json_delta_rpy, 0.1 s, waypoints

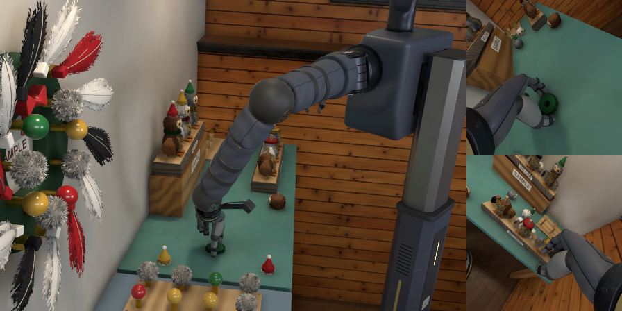R 440 -219 208, 0 0 -100, 71 71 0, 14, tips 14 26 125, 15 68 125, 6 43 74, -10 41 66, -21 39 59. L 244 482 4, 0 0 -100, -62 79 0, 52, tips 15 -13 125, 23 -80 125, 6 -80 125, -10 -40 66, -21 -39 59. Base. Camera -635 1416 775, 62 -69 -37, -73 -68 5

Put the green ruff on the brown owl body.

{"right": {"position": {"x": 0.2, "y": 0.4, "z": 0.2}, "rotation": {"roll": -0.3, "pitch": 0.2, "yaw": 0.9}, "thumb": {"thumb_x": 0.1, "thumb_y": 0.7, "thumb_z": 0.0}, "index": {"index_x": -0.2, "index_y": 0.3, "index_z": -0.1}, "middle": {"middle_x": -0.5, "middle_y": 0.6, "middle_z": -1.6}, "ring": {"ring_x": 0.0, "ring_y": 0.0, "ring_z": 0.1}, "little": {"little_x": -0.4, "little_y": 0.1, "little_z": -1.5}}, "left": {"position": {"x": -1.2, "y": 0.5, "z": -1.1}, "rotation": {"roll": 0.0, "pitch": 0.1, "yaw": 0.0}, "grip": 0.33, "thumb": {"thumb_x": 1.0, "thumb_y": -6.0, "thumb_z": 0.0}, "index": {"index_x": 1.0, "index_y": 5.0, "index_z": 0.0}, "middle": {"middle_x": 0.0, "middle_y": 5.0, "middle_z": 0.0}, "ring": {"ring_x": 0.0, "ring_y": 0.0, "ring_z": 0.1}, "little": {"little_x": 0.6, "little_y": -0.2, "little_z": -0.6}}}
